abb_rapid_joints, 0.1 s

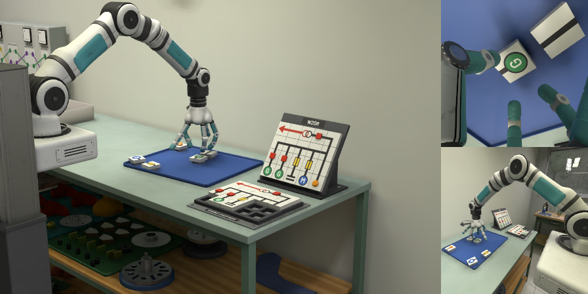R joints -3 50 79 0 51 81, 695 33 929, 0 -1 -100, 20 -98 1, 61, tips 0 -38 146, 112 -37 129, 22 31 147, -22 31 146, -113 -37 129. Torso joints 744. Base. Camera -882 -1652 1574, 68 68 -27, 70 -71 -1
MoveAbsJ [-3.0,50.3,78.9,-0.4,51.0,81.5], vmax, fine, tool0;
g_MoveTo 60.5;
Set_thumb [0.0,-38.5,146.3];
Set_index [112.5,-36.7,129.1];
Set_middle [22.4,30.9,146.5];
Set_ring [-22.5,30.7,146.4];
Set_little [-113.3,-36.7,128.8];
Set_torso [744.1];
Set_base [0.0,0.0,0.0];

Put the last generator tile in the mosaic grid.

MoveAbsJ [-3.1,51.8,78.6,-0.1,49.5,81.4], vmax, fine, tool0;
g_MoveTo 60.6;
Set_thumb [0.0,-38.6,146.2];
Set_index [111.9,-36.4,129.7];
Set_middle [22.3,31.0,146.7];
Set_ring [-22.3,30.4,146.6];
Set_little [-113.8,-36.5,128.2];
Set_base [-0.1,0.1,0.0];
